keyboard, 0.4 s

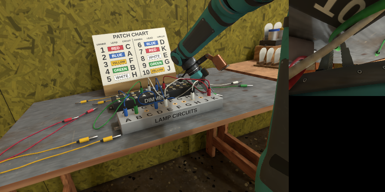R 284 290 704, 54 81 -22, 37 1 93, 18. Camera 312, -4 36 93, 99 11 0

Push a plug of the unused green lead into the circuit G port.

> r3 j1 x18
